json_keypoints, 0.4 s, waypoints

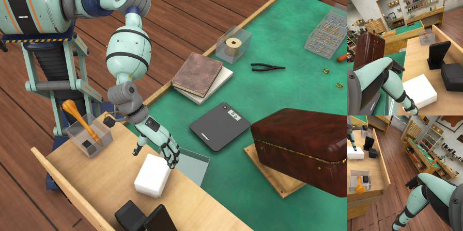R 453 40 1306, 0 0 -100, 100 0 0, 96, tips 15 -12 123, 21 106 124, 4 106 125, -13 107 122. L 701 482 1134, 23 -9 -97, -39 -92 -1, 96, tips 15 12 123, 21 -106 124, 4 -106 125, -13 -107 122. Camera 1111 510 1895, -60 4 -80, 6 100 1
{"right": {"points": [452.8, 40.2, 1426.1, 394.7, 40.0, 1306.1, 510.7, 39.9, 1306.1], "thumb": [14.9, -12.0, 123.1], "index": [21.1, 105.6, 124.2], "middle": [3.9, 106.3, 125.3], "ring": [-12.6, 106.7, 121.6]}, "left": {"points": [673.2, 492.8, 1250.0, 678.6, 428.4, 1133.4, 723.3, 535.5, 1134.1], "thumb": [15.0, 12.0, 123.1], "index": [21.1, -105.7, 124.2], "middle": [4.0, -106.2, 125.3], "ring": [-12.6, -106.9, 121.5]}}

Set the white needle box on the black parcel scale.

{"right": {"points": [451.6, 40.6, 1426.9, 393.8, 40.4, 1306.8, 509.8, 40.1, 1307.0]}, "left": {"points": [679.1, 494.3, 1240.2, 685.5, 430.2, 1123.5, 730.3, 537.2, 1124.9]}}
